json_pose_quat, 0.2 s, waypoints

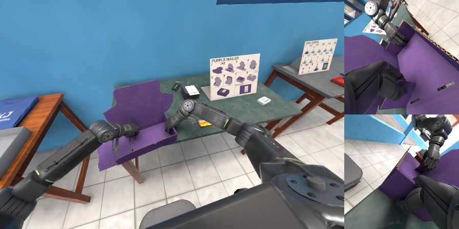R 501 -127 796, 2 5 -100, -9 99 5, 4, tips 13 34 103, 18 50 104, 3 52 104, -10 53 102, -23 55 91. L 512 90 833, 25 10 -96, -39 92 -1, 7, tips 14 -33 101, 17 -50 103, 4 -55 104, -10 -58 102, -23 -60 92. Base. Camera 126 -21 1373, 65 -19 -74, -27 -96 0
{"right": {"position": [0.501, -0.127, 0.796], "rotation": [0.011, -0.045, 0.999, 0.027], "gripper": 0.004, "thumb": [0.013, 0.034, 0.103], "index": [0.018, 0.050, 0.104], "middle": [0.003, 0.052, 0.104], "ring": [-0.010, 0.053, 0.102], "little": [-0.023, 0.055, 0.091]}, "left": {"position": [0.512, 0.090, 0.833], "rotation": [0.134, -0.200, 0.970, 0.023], "gripper": 0.007, "thumb": [0.014, -0.033, 0.101], "index": [0.017, -0.050, 0.103], "middle": [0.004, -0.055, 0.104], "ring": [-0.010, -0.058, 0.102], "little": [-0.023, -0.060, 0.092]}, "base": [0.000, 0.000, 0.000]}

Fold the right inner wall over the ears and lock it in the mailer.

{"right": {"position": [0.501, -0.128, 0.805], "rotation": [0.001, -0.043, 0.999, 0.025], "thumb": [0.013, 0.033, 0.103], "index": [0.018, 0.051, 0.104], "middle": [0.003, 0.053, 0.104], "ring": [-0.010, 0.054, 0.102], "little": [-0.023, 0.056, 0.091]}, "left": {"position": [0.509, 0.090, 0.877], "rotation": [0.137, -0.210, 0.968, 0.012], "gripper": 0.028, "thumb": [0.012, -0.019, 0.105], "index": [0.017, -0.052, 0.105], "middle": [0.004, -0.053, 0.105], "ring": [-0.010, -0.053, 0.102], "little": [-0.023, -0.055, 0.092]}}
